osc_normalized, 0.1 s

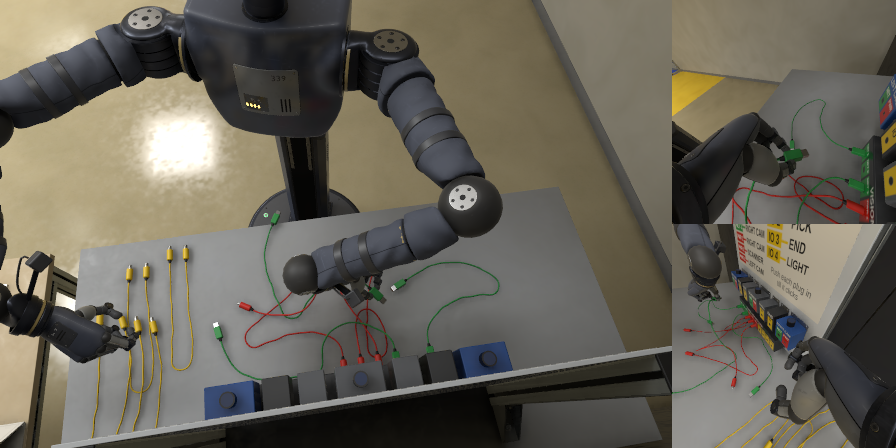R 571 -203 295, -38 28 -88, 60 80 0, 14, tips 17 26 106, 18 68 107, 6 43 74, -10 40 66, -22 40 59. L 421 254 199, 23 37 -90, 86 -52 1, 4, tips 16 -32 124, 16 -58 126, 7 -45 63, -10 -43 56, -22 -41 51. Base. Camera 681 199 1108, -41 -4 -91, -12 99 1

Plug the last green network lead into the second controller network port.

[0.000, 0.000, 0.000, 0.000, 0.000, 0.000, 0.69, 0.000, 0.000, 0.000, 0.000, 0.000, 0.000, 0.000, 0.000, 0.000, 0.000, 0.000, 0.000, 0.000, 0.000, 0.000, 0.037, 0.070, -0.042, 0.040, -0.027, -0.104, 1.00, 0.000, 0.000, 0.000, 0.000, 0.000, 0.000, 0.000, 0.000, 0.000, 0.000, 0.000, 0.000, 0.000, 0.000, 0.000, 0.000, 0.000, 0.000]
